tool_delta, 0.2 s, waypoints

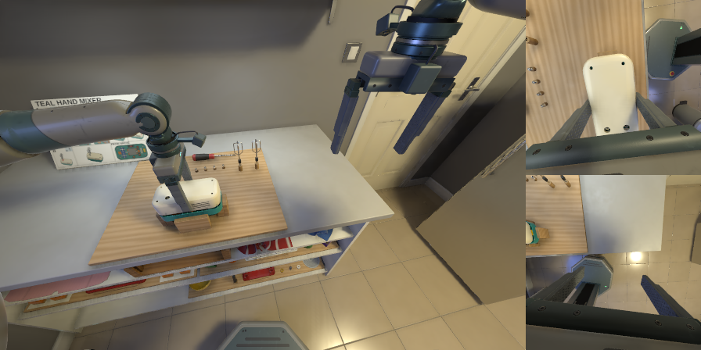R 225 213 313, 0 100 0, 100 0 0, 128. L -232 419 354, 0 100 0, 20 0 -98, 93. Base. Camera 1407, 0 69 73, 100 0 0

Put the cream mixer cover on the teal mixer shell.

R500500500500500500500 L501500505500500500490 B501500500
